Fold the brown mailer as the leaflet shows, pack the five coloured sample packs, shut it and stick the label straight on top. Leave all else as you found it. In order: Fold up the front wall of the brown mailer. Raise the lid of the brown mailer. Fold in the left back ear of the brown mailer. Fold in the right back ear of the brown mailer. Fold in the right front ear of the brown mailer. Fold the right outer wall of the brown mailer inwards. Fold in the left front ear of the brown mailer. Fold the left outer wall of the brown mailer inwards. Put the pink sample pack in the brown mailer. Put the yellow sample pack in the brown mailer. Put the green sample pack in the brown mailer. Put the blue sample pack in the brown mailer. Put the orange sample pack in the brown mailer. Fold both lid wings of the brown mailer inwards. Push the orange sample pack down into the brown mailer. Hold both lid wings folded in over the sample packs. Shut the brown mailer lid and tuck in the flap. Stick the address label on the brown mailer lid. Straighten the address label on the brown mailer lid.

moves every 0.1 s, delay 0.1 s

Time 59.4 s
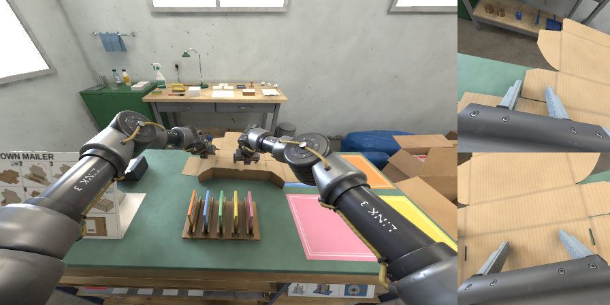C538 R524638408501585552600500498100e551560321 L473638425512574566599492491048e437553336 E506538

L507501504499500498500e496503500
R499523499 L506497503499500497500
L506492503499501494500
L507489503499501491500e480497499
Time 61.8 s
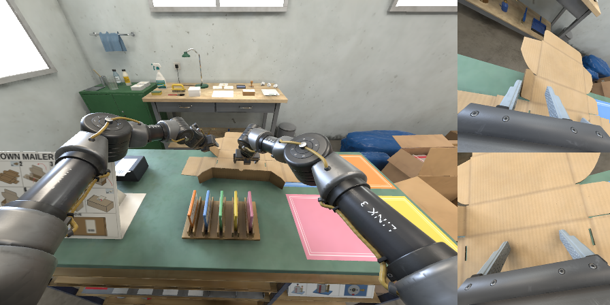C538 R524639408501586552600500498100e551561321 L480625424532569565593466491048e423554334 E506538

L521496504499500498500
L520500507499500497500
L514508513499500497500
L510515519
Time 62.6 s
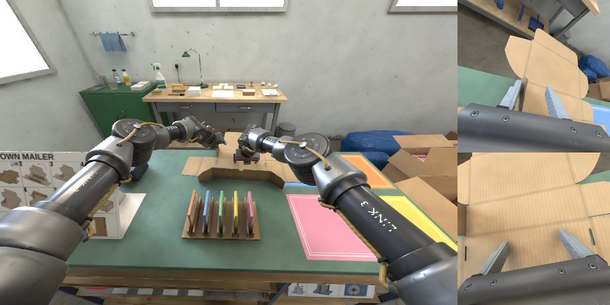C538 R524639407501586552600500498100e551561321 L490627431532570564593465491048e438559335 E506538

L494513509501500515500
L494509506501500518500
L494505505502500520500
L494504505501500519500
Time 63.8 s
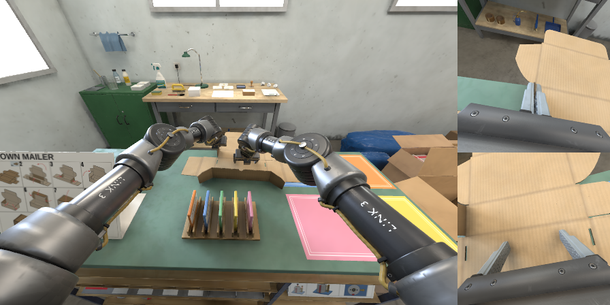C538 R523639408501586552600500498100e551561321 L486630433507574567600499491002e457562334 E506538

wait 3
L499505504
hold
hold
L499505502505500501505e479496504
L499502498510500500500e465492506
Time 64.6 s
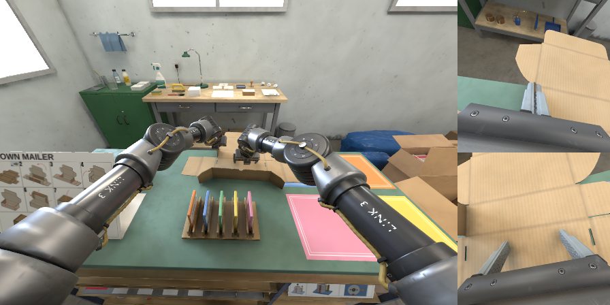C538 R523639408501586552600500498100e550561321 L486630433507574567600499491002e456561334 E506538

L498500494510500500500
L497500491
L498500486
L498499481
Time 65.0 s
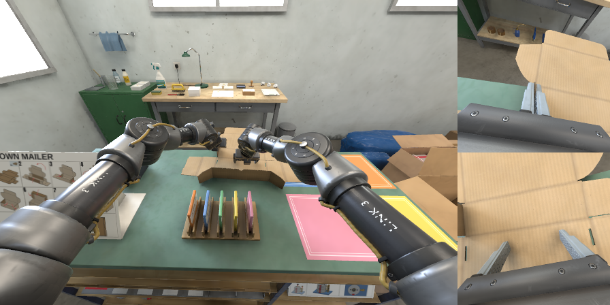C538 R523639407501586552600500498100e551560321 L486628431507565576600499491003e445558335 E506538

L498500478
L498502476495501501500
L499505475491501501500
L499509474487502502500
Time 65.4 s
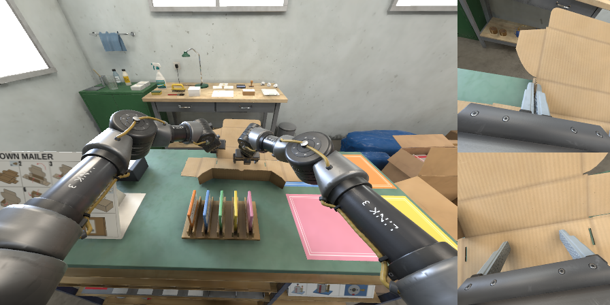C538 R523639407500586551600500499100e551560321 L485625424506565576600499492003e438553335 E506538

L498513475484501502500
L498516475482501502500
L498519476482501503500
L498522478482501503500
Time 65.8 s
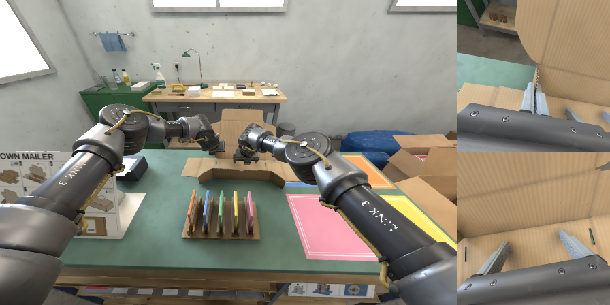C538 R523639407500586551600500499100e551560321 L484626415506575566600499492003e436549335 E506538

L499524480484501503500
L499525484485501502500
L499525489488501502500
L499525495
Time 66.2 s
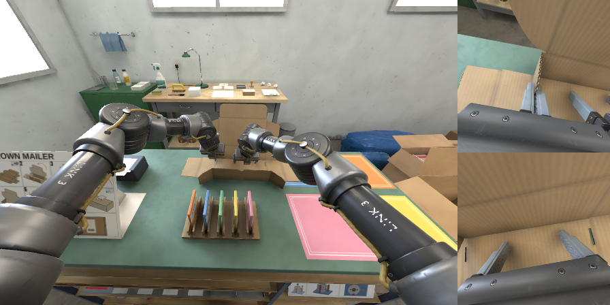C538 R523639407500586552600500499100e551561321 L484630407505585553600500491003e437549336 E506538

L499525500
L499524503
L500524505
L500523506
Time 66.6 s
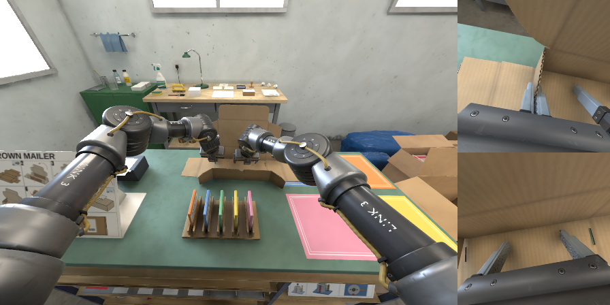C538 R523639408500585552600500499100e551561322 L484634405505587549600500491002e437551336 E506538

L500521507497500500500
hold
hold
hold
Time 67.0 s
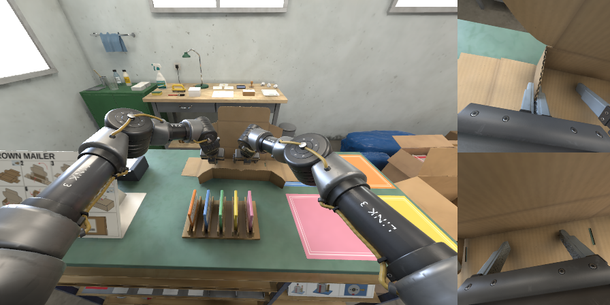C538 R523639408501585552600500499100e551561322 L484636405505587549600500491003e438552336 E506538

hold
R501518500 L500516508498500500490
R502511499496501501460 L500517508
R509493496496501503460 L500517507
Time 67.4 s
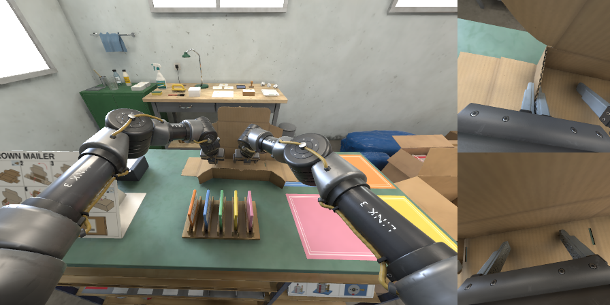C538 R523639408501585552600500499100e551561322 L484637405504587548600500491003e438552336 E506538

R518474491496501504460 L500515505497500500500
R529460491497502506460
R539460490498502506460
R548470491498502507460
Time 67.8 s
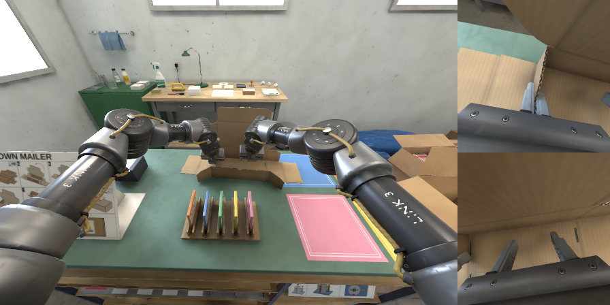C538 R529630404498587549600504497059e563551321 L484637405505586550600500491002e437552335 E506538

R554477493498502506460
R557483494498502506469
R557487496499501506500
R558494500502499506500
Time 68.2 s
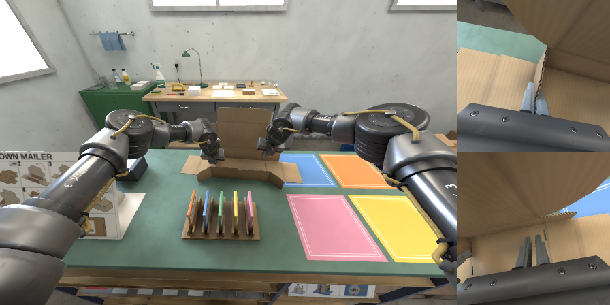C538 R548620400493587548599512494002e586542319 L484637405505586550600500491002e437553335 E506538

R558500505505496506500
R555508513507494505500
R549513522508492504500
R532521536509490502500
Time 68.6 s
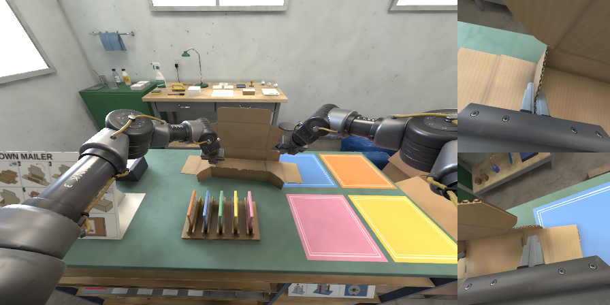C538 R569618401484584553598519499000e607543312 L484637405505586550600500491002e437553335 E506538

R516523544511489500500
R504519535508492499500
hold
hold
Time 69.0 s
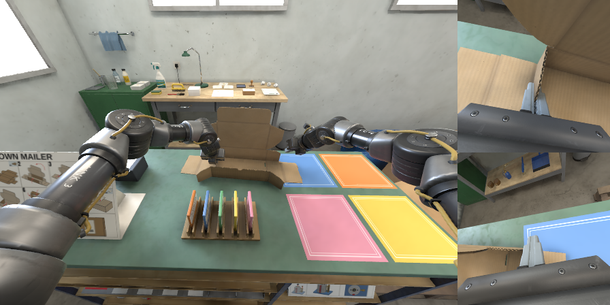C538 R578625413476577559597520514000e606554313 L484637405505586550600500491002e437553335 E506538

hold
hold
hold
R499503503
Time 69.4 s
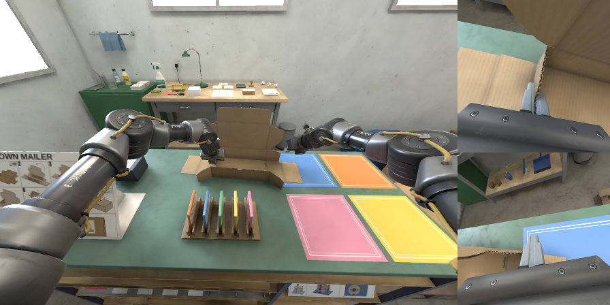C538 R578625414476576560597519514000e606555314 L484637405504586550600500491002e437553335 E506538

R499504504
R499505505
R499505505
hold
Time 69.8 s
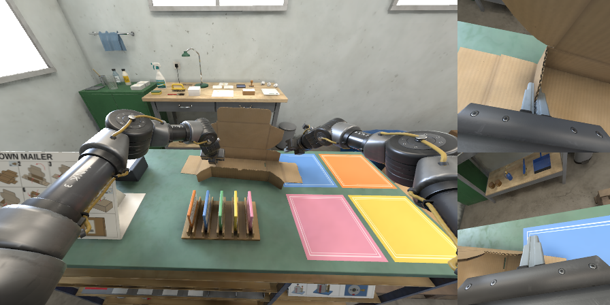C538 R578626415476576560597519514000e605555314 L484637405505586550600500491002e437553335 E506538

hold
hold
R489504502500501500500 L499514500
R478505501500502499500 L499515500
R469506501500503499500e487497505
